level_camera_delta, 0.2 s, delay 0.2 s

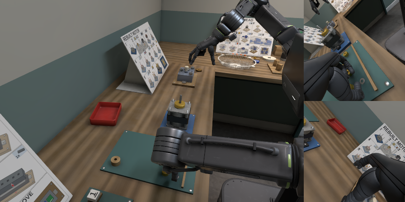R 230 309 861, 0 100 0, -100 0 10, 81, tips 13 -11 103, 20 88 105, 6 90 105, -8 34 56, -18 33 50. L 77 457 384, 0 100 0, -23 0 -97, 12, tips 14 -22 91, 14 -57 92, 6 -37 62, -8 -34 56, -18 -33 50. Base. Camera 482, 1 51 86, 100 -2 0

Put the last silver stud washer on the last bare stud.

R500500500500500500500i500501500m500500500r500500500l500500499 L503511499500500500501t500500500i501500500m500500500r500500500l500500499 B500500500
